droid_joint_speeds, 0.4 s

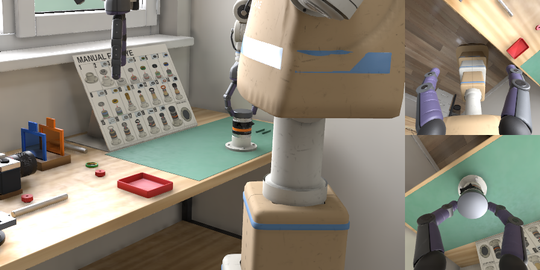R joints 49 113 -109 91 -31 14 53, 29 -673 114, 0 1 -100, 94 34 0, 53, tips 0 -35 146, 0 35 146. L joints 124 -13 -104 78 -74 36 -87, 347 -13 351, 0 0 -100, 0 -100 0, 126, tips 0 75 146, 0 -74 147. Torso joints 574. Base. Camera 260 1179 546, -6 -96 -26, -100 5 3

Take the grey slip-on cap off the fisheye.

[-0.01, 0.03, 0.04, 0.02, -0.03, 0.00, -0.01, 0.69, 0.000, 0.005, -0.001, 0.000, -0.004, -0.002, 0.00, 0.00, 0.00, 0.00, 0.00, 0.00, 0.00, 0.00, 0.000, 0.000, 0.000, 0.000, 0.000, 0.000, 0.000, 0.000, 0.000, 0.000]
